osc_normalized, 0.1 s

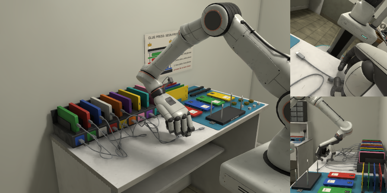R 515 57 16, -5 -12 -99, -99 -11 6, 10, tips 25 44 155, 25 89 156, 9 62 106, -14 57 94, -30 55 85. Base. Camera -287 748 572, 79 -51 -34, -55 -84 -2

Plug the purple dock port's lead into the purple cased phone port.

[0.016, 0.033, 0.005, -0.011, -0.007, 0.089, 0.85, 0.000, 0.000, 0.000, 0.000, 0.000, 0.000, 0.000, 0.000, 0.000, 0.000, 0.000, 0.000, 0.000, 0.000, 0.000, 0.000, 0.000, 0.000]
